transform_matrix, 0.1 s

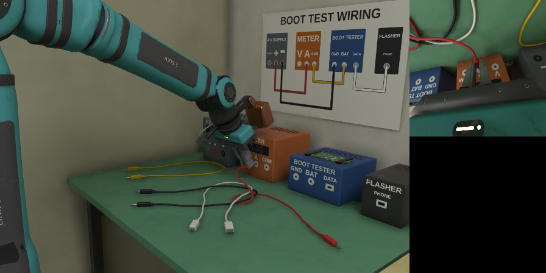R 632 266 51, 49 14 -86, -27 96 0, 9. Camera 152 -617 344, 36 91 -22, 93 -37 0
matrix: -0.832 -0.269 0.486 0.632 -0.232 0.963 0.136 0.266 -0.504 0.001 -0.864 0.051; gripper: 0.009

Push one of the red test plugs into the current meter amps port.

matrix: -0.832 -0.268 0.485 0.638 -0.231 0.963 0.136 0.268 -0.504 0.001 -0.864 0.051; gripper: 0.000
